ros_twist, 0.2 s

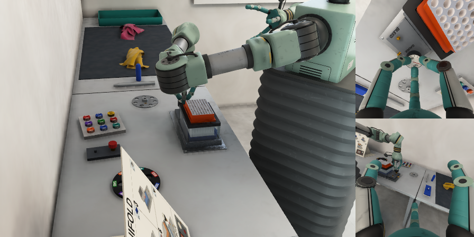R 397 -210 290, 38 92 -7, 87 -38 -30, 142, tips 0 -82 147, 71 41 147, -71 41 147. L 428 244 90, 0 0 -100, -63 78 0, 20, tips 0 19 149, 15 -9 148, -15 -9 148. Base. Camera -301 1186 683, 54 -68 -50, -77 -64 2

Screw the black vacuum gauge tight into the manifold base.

right_twist: {linear: {x: -0.001, y: 0.002, z: 0.001}, angular: {x: 0.00, y: 0.00, z: 0.00}}
right_gripper: {position: 0.142}
right_thumb: {thumb_x: 0.000, thumb_y: 0.000, thumb_z: 0.000}
right_index: {index_x: 0.000, index_y: 0.000, index_z: 0.000}
right_middle: {middle_x: 0.000, middle_y: 0.000, middle_z: 0.000}
left_twist: {linear: {x: -0.002, y: 0.000, z: 0.000}, angular: {x: 0.00, y: 0.01, z: 1.98}}
left_gripper: {position: 0.014}
left_thumb: {thumb_x: 0.000, thumb_y: -0.022, thumb_z: -0.008}
left_index: {index_x: -0.006, index_y: 0.006, index_z: -0.003}
left_middle: {middle_x: 0.007, middle_y: 0.004, middle_z: -0.003}
cmd_vel: {linear: {x: 0.000, y: 0.000}, angular: {z: 0.00}}
